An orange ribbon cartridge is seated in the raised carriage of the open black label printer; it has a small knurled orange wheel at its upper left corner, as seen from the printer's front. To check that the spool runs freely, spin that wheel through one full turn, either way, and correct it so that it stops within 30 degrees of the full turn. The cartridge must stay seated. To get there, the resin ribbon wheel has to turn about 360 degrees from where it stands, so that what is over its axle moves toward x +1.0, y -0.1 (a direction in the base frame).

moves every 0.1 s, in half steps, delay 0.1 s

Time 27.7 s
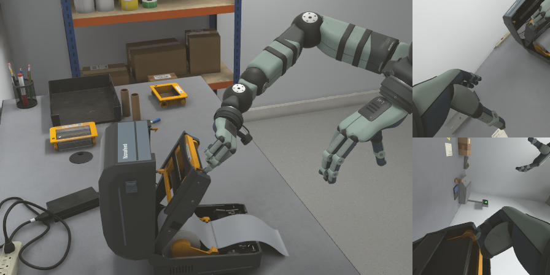C529 R499638474434560454533469411000t518537567i515540604m505536563r492533556e566593567 L558604420501600500596499528080t513510603i518411604m503411605r489410602e637549391

hold
R504498501
R510490502
R524478503i500501500
R540466505e519488525
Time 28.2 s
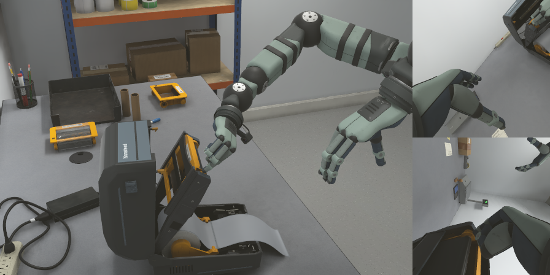C529 R500638475434560455533469411000t518537567i515540604m505536563r492533556e567593567 L557605420501600500596499528080t513510603i518411604m503411605r489410602e637549391

R550448505e525488533
R556434507i500501501e530480532
R562436508i500501500
R566448507
R556462505i500501501
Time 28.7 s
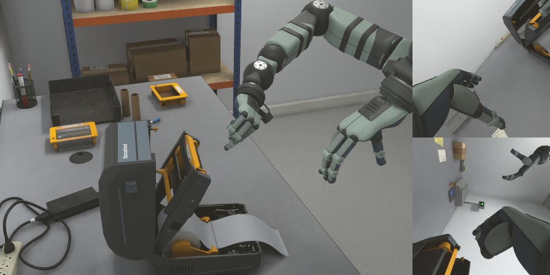C529 R513624477434560455533469411000t518537567i515539604m505537563r492533556e575588577 L558604420501600500596499528080t513510603i518411604m503411605r489410602e637549391

R540476503i500499500
R522488501i500499500
Ri500501500
hold
hold
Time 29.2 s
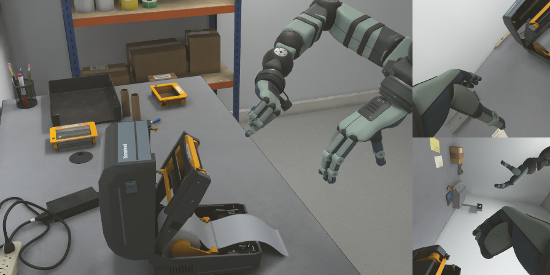C529 R522619478434560455533469411000t518537567i515539604m505536563r492533556e580587581 L557604420501600500596499528080t513510603i518411604m503411605r489410602e637549391

R504498499i499501500
hold
hold
Ri499504501
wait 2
Ri500501501
hold
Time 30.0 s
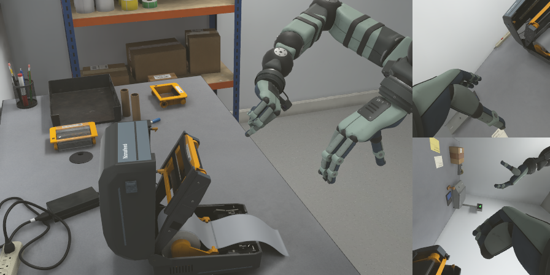C529 R522619478434560455533469411000t518537568i515539604m505536563r492533556e580587581 L557605420501600500596499528080t513510603i518411604m503411605r489410602e637549391

hold
Ri500501500
hold
hold
Ri500499500
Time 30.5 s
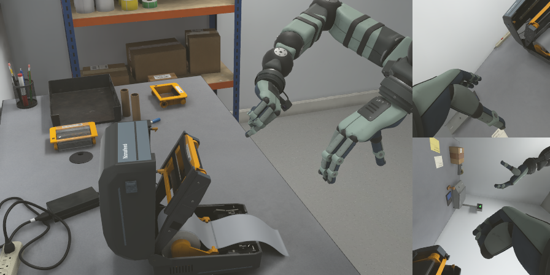C529 R522619478434560455533469411000t518537567i515540604m505536563r492533556e580587581 L557604420501600500596499528080t513510603i518411604m503411605r489410602e637549391

hold
Ri500499500
Ri500501500
hold
hold
Ri500501501
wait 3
Ri499501500
hold
hold
Ri500499500
Ri500498500
Ri500499500
Ri500501500
done
